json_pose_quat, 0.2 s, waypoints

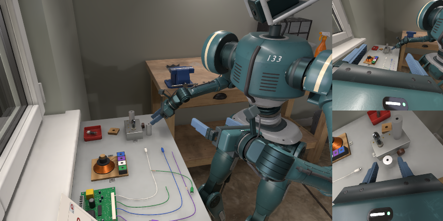R 223 -465 93, 55 -49 -68, -67 -74 0, 54. L 445 80 402, -25 -97 -8, -94 26 -23, 110. Base. Camera 942 443 757, -59 -66 -47, -75 66 0
{"right": {"position": [0.223, -0.465, 0.093], "rotation": [0.144, 0.853, -0.331, 0.376], "gripper": 0.054}, "left": {"position": [0.445, 0.080, 0.402], "rotation": [0.486, 0.380, -0.628, 0.474], "gripper": 0.110}, "base": [0.000, 0.000, 0.000]}

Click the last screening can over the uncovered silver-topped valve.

{"right": {"position": [0.225, -0.467, 0.089], "gripper": 0.047}}
